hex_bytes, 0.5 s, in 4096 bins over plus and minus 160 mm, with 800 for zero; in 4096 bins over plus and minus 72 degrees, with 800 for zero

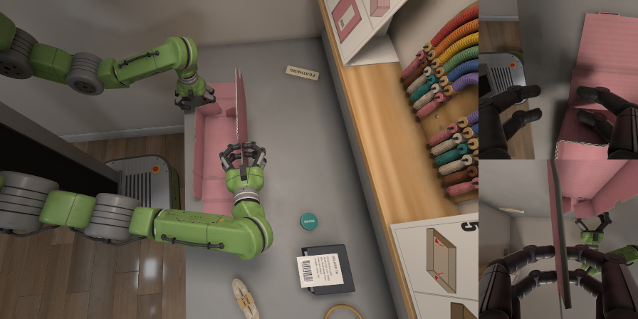R -8 603 260, -7 33 94, -99 6 -9, 0, tips 19 -10 128, 18 6 125, -18 7 127, -18 -9 126. L -174 762 503, -1 100 0, 100 1 7, 45, tips 18 30 131, 18 -30 131, -18 -30 131, -18 34 131. Base. Camera 799, -2 94 35, 100 2 0

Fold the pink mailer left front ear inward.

800800800800800800FFF800800800800800800800800800800800800614863810800800800AD98037BC7DD8008727D580086E7D58007467D3800800800
